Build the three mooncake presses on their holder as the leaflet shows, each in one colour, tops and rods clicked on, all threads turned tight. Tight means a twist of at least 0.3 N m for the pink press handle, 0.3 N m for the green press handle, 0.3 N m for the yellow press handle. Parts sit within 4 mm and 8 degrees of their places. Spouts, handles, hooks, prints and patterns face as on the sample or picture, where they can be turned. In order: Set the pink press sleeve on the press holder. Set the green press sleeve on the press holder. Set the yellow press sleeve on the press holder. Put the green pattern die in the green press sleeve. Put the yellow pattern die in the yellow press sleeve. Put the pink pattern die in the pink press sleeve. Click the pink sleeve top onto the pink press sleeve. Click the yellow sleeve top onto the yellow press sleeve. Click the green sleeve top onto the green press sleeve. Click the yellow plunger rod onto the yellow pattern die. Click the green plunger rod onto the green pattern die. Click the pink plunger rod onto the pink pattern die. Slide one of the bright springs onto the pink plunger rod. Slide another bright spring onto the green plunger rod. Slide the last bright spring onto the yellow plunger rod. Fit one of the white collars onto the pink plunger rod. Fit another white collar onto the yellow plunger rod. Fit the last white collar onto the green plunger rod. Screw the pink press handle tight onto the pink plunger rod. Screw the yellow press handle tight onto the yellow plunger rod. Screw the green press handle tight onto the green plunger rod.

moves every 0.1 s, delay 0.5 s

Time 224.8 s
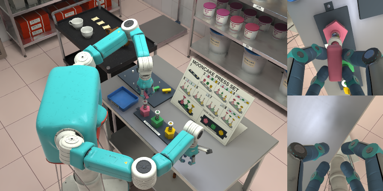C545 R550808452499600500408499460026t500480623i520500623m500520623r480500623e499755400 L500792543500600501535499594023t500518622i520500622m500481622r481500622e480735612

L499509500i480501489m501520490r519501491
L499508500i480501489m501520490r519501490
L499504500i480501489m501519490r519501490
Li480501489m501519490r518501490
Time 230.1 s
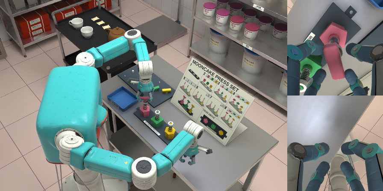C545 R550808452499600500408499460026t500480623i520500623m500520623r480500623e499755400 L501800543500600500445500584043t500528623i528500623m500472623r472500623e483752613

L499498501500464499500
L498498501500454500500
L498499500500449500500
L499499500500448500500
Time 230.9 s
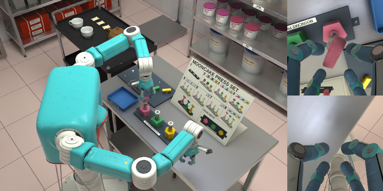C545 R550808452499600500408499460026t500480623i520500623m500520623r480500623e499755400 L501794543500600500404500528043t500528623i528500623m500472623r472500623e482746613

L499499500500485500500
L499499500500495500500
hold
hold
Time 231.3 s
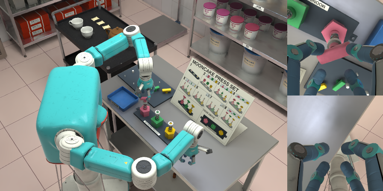C545 R550808452499600500408499460026t500480623i520500623m500520623r480500623e499755400 L500795543500600500412500453043t500528623i528500623m500472623r472500623e482745613

L499498499500490500500
L499498498500477499500
L499499498500464499500
L498499498500454500500
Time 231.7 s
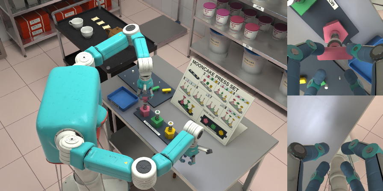C545 R550808452499600500408499460026t500480623i520500623m500520623r480500623e499755400 L500795543500600500428500430043t500528623i528500623m500472623r472500623e481743613

L498499499500450500500
L499499499500448500500e498492501
L499498500500448500500
L499498500500448500500
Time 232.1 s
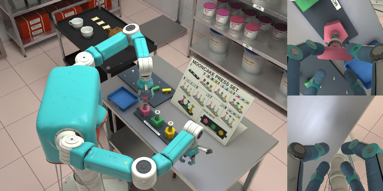C545 R550808452499600500408499460026t500480623i520500623m500520623r480500623e499755400 L500794543500600500441500419043t500528623i528500623m500472623r472500623e482743613

L499499499500448499500
L499499499500447499500
L499498499500448500500
L499498500500448500500e498492500
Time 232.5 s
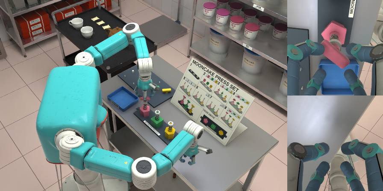C545 R550808452499600500408499460026t500480623i520500623m500520623r480500623e499755400 L500795542500600500510500401043t500528623i528500623m500472623r472500623e481741612

L500499500500448500500
L499499500500448500500
L499499500500448500500
L500498500500450500500
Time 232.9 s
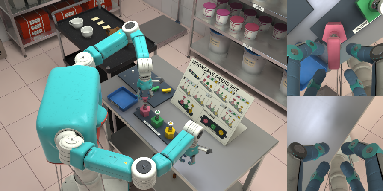C545 R550808452499600500408499460026t500480623i520500623m500520623r480500623e499755400 L500794542501600500578499438043t500528623i528500623m500472623r472500623e481738612

L500499500500460500500
L499499500500471500500e499494498
L499498500500484500500
L499498500
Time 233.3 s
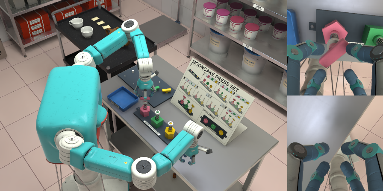C545 R550808452499600500408500460026t500480623i520500623m500520623r480500623e499755400 L500794542500600500599500511043t500528623i528500623m500472623r472500623e480735612

hold
hold
L499505501500500500500
L499511501501499500500
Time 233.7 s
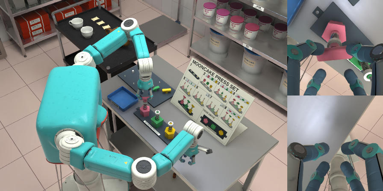C545 R550808452499600500408499460026t500480623i520500623m500520623r480500623e499755400 L500795542500600500575500566043t500528623i528500623m500472623r472500623e480733611

L499511501501498500500
L499509500500500500500
L499504500500510500500
L499500500500521500500
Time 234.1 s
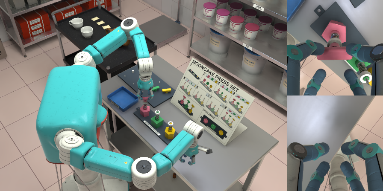C545 R550808452499600500408499460026t500480623i520500623m500520623r480500623e499755400 L501794542500600500572500570043t500528623i528500623m500472623r472500623e480732611

L499499500500534500500
L498499500500544500500
L498499500499549500500e500503500
L499499500500551500500
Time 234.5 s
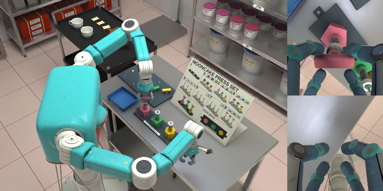C545 R550808452499600500408499460026t500480623i520500623m500520623r480500623e499755400 L501799543500600500571500571043t500528623i528500623m500472623r472500623e481735611

L499498500500551500500t500499501
L499499500500550500500
L499499501500550500500
L498499501500551500500t500499500
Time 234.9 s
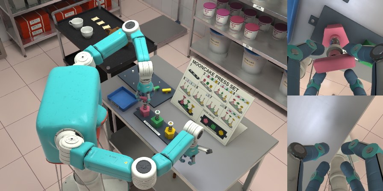C545 R550808452499600500408499460026t500480623i520500623m500520623r480500623e499755400 L500800543500600501592500538043t500529623i528500623m500472623r472500623e481737612

L498499500500551500500e500502501
L499499500500551501500
L499498501500551501500
L499499501500551500500t500499499
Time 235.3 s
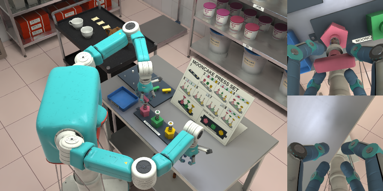C545 R550808452499600500408499460026t500480623i520500623m500520623r480500623e499755400 L500800543500600500593500464043t500529623i528500623m500472623r472500623e481739612

L499499501500551500500
L499499500500551500500e500502501
L500498500500550500500
L500498500500550500500
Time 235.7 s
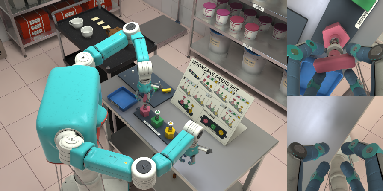C545 R550808452499600500408500460026t500480623i520500623m500520623r480500623e499755400 L500800543500600501533500406043t500528624i528500623m500472623r472500623e481741612

L500499500500551500500m500500499
L499499500500551500500
L499498500500551501500
L500498500500551501500e500501501
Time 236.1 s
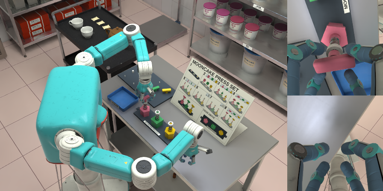C545 R550808452499600500408499460026t500480623i520500623m500520623r480500623e499755400 L500800543500600500458501409043t500528623i528500623m500472623r472500623e482743613

L500499500500551500500
L499498500500551500500m500501500
L499498499500550500500
L499499499500548500500
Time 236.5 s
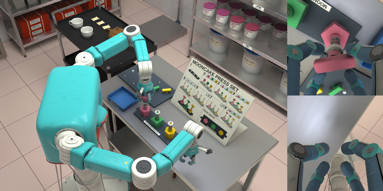C545 R550808452499600500408499460026t500480623i520500623m500520623r480500623e499755400 L500800543501600500407501463043t500528623i528500623m500471623r472500623e482745613

L499499500500539500500
L499498500500527500500
L499495500500508500500e500497499
L499492500500492500500m500502500e499493500
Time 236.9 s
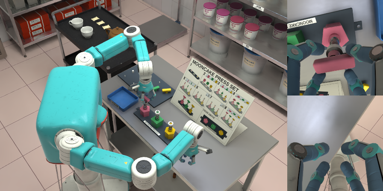C545 R550808452499600500408499460026t500480623i520500623m500520623r480500623e499755400 L501800543500600500404500529043t500528623i528500623m500471623r472500623e482747613

L499487500500485500500e499491499
L499485500500483500500m500501500e499489498
L499490500500480500500t500501500e499492499
L498496500500475500500m500499500
